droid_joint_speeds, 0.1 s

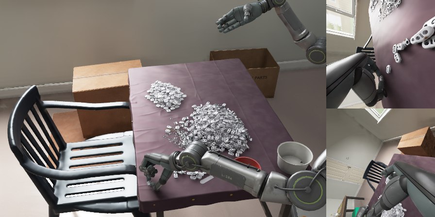R joints 44 9 97 55 -76 77, 732 3 348, -8 99 -12, 93 3 -37, 114, tips 18 -13 147, 25 124 148, 5 125 149, -15 125 145, -33 123 122. L joints 11 51 78 43 -42 -44, 652 711 3, 28 55 -79, -89 46 1, 6, tips 20 -37 128, 21 -70 130, 7 -52 80, -12 -49 72, -25 -48 65. Torso joints 659. Camera 109 1273 921, 50 -62 -60, -79 -61 -3

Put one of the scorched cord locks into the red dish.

[0.00, 0.00, 0.00, 0.00, 0.00, 0.00, 0.00, 0.000, 0.000, 0.000, 0.000, 0.000, 0.000, 0.000, 0.000, 0.000, 0.000, 0.000, 0.000, 0.000, 0.000, 0.000, -0.04, 0.04, 0.14, -0.05, -0.07, 0.12, 1.00, 0.000, 0.000, 0.000, 0.000, 0.000, 0.000, 0.000, 0.000, 0.000, 0.000, 0.000, 0.000, 0.000, 0.000, 0.000, 0.000]
